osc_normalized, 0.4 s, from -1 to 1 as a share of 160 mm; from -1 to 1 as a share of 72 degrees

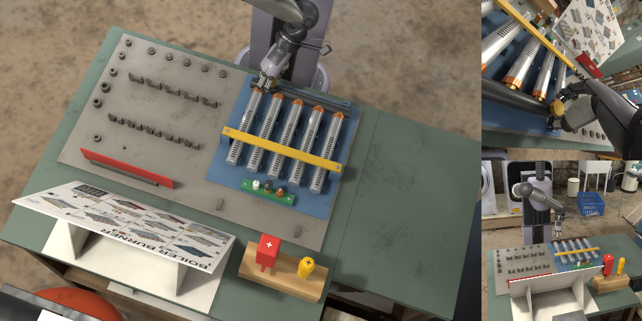R 371 59 78, -2 -3 -100, 91 -41 0, 36, tips 13 15 104, 20 63 106, 5 64 106, -9 34 55. Base. Camera 1118 201 1344, -37 -11 -92, -33 94 3

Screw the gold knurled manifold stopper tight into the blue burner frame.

[-0.009, -0.007, 0.000, -0.003, -0.001, 0.659, 0.11, 0.000, 0.000, 0.000, 0.000, 0.000, 0.000, 0.000, 0.000, 0.000, 0.000, 0.000, 0.000, 0.000, 0.000, 0.000]
